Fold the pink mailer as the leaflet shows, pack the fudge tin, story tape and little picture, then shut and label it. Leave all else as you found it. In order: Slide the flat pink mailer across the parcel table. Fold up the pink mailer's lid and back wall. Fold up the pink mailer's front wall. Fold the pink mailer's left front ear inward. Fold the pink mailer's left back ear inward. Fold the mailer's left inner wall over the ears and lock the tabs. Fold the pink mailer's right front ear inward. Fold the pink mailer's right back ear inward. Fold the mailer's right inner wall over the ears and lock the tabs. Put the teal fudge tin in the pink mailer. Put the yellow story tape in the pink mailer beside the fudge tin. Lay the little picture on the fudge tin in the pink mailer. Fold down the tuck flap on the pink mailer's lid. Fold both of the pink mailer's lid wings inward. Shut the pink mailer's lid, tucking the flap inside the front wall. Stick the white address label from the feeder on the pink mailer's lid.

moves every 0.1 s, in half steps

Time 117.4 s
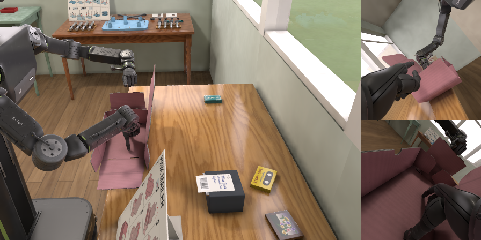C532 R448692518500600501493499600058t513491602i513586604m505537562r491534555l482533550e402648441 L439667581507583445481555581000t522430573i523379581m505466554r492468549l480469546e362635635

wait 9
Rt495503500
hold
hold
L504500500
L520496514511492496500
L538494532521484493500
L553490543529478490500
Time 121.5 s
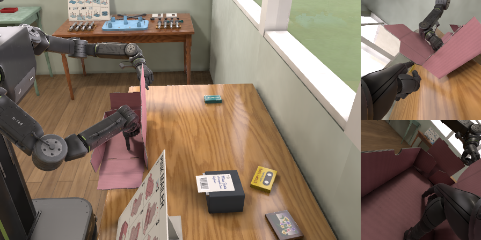C532 R448692518500600501493499600057t513491602i513586604m505537562r491534555l482533550e402648441 L461667585526594477467531589000t522430573i523379582m505466554r492468549l480469546e373633632

L529502514
L531504533
L521502568
L503502590498500499500
L470510576487504498500
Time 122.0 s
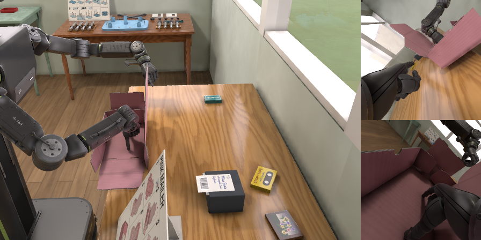C532 R448692518500600501493499600057t513491602i513586604m505537562r491534555l482533550e402648441 L465667596526594476467532589000t522430573i523379582m505466554r492468549l480469546e376633630

L441518540474510499500e453508519
L421522508462514500500e442516519
L412524493458516500500
L409524487456516499500
L409524483456516499500
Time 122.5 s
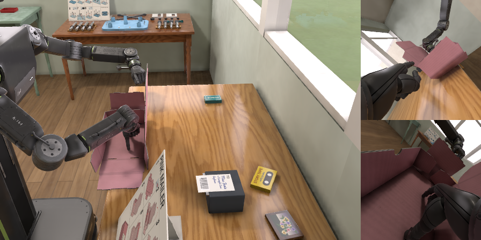C532 R448692518500600501493499600057t513491602i513586604m505537562r491534555l482533550e402648441 L448671597523583450476555580000t522430573i523379582m505466554r492468549l480469546e364636634

L408522480456516499500
L414520481458516500500
L438514486469512500500
L467508491
hold
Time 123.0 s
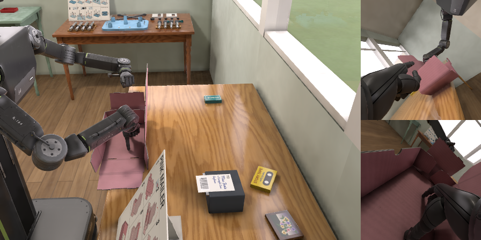C532 R448692518500600501493499600057t513491602i513586604m505537562r491534555l482533550e402648441 L435674594519570431482572567000t522430573i523379582m505466554r492468549l480469546e355641633

hold
hold
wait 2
Li500501500
Lt499506509i499505506m500502506r500501502
Lt494527526i497515514m499499524r500504514l500503507
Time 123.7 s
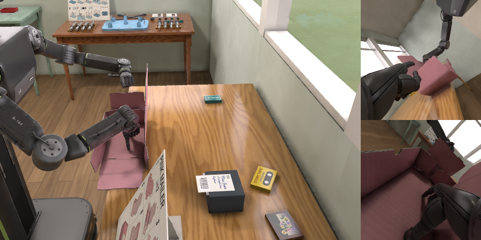C532 R448692518500600501493499600057t513491602i513586604m505537562r491534555l482533550e402648441 L435674594519569430482572567000t522432578i522382584m505467557r492469550l480469546e355642633

Lt492557532i496523518m499478545r499487543l500500528
Lt492570522i496523516m499450545r498458551l498476544
Lt495558507i498519510m499451528r498443538l497445535
Lt497535497m499466508r499451513l496444514
Lm500482500l497466498
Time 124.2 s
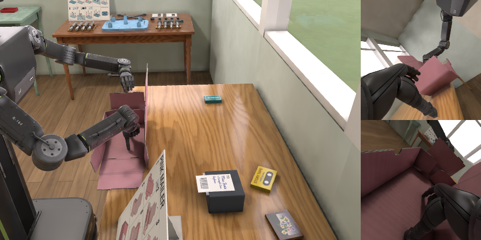C532 R448692518500600501493499600057t513491602i513586604m505537562r491534555l482533550e402648441 L435674594518569430482572567081t513508604i518410604m503418606r490417603l477420590e355642633

Lr500489498l499489496
Ll499494497
hold
hold
Ll500498499
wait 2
